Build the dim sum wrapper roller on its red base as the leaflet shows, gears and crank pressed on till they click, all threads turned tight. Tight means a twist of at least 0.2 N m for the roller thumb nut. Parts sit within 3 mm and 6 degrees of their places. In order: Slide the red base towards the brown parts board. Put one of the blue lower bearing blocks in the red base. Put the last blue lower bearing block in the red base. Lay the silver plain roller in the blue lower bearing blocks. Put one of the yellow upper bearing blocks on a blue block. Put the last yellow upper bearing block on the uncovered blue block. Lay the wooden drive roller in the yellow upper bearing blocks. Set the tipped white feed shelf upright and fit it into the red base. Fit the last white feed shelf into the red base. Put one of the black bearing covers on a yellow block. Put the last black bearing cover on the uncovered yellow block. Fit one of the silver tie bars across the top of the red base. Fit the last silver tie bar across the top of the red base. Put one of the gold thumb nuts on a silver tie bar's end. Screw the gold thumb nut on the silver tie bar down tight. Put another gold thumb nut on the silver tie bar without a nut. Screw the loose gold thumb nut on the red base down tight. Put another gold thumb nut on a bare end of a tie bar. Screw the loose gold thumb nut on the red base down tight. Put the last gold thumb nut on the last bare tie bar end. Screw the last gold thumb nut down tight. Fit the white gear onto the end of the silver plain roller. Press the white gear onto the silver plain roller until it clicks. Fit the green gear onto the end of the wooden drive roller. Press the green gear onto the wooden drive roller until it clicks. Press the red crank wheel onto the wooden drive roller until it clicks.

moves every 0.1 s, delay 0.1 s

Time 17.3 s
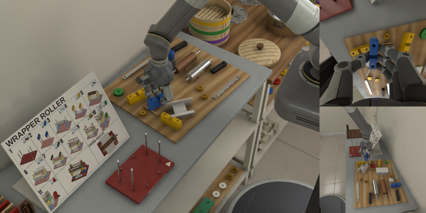C546 R495821572500600501439500579014t500481676i530518678m500518678r470518678e555676555

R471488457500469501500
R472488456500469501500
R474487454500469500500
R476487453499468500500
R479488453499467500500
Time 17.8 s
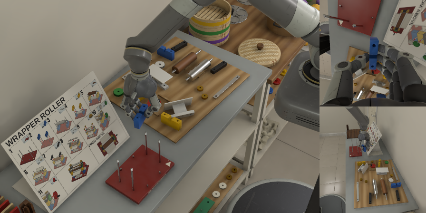C546 R479815547500600500405500531014t500481676i530518678m500518678r470518678e552679548

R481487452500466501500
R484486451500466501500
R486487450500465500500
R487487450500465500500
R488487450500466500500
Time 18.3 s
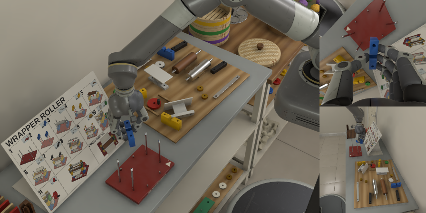C546 R470808520500600500406500467014t500481675i530518678m500518678r470518678e548683541

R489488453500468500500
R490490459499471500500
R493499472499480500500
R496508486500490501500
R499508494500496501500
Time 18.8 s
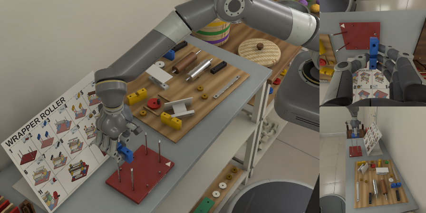C546 R464803497500600500437500422014t500481675i530518678m500518678r470518678e545690533

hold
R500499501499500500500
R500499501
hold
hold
